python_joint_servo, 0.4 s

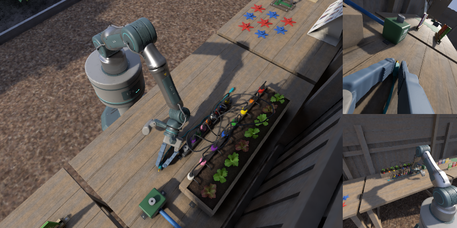R joints 1 48 100 -93 55 -44, 679 -213 24, 33 -82 -46, -90 -43 11, 14. Torso joints 65. Base. Camera 944 -373 987, -38 34 -86, 68 73 -1
arm.servo_j([0.015, 0.832, 1.740, -1.625, 0.956, -0.773])
arm.gripper.move(0.014)
torso.move(0.065)
base.move(0.000, 0.000, 0.000)

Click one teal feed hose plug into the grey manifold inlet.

arm.servo_j([-0.002, 0.762, 1.605, -1.169, 1.025, -1.105])
arm.gripper.move(0.010)
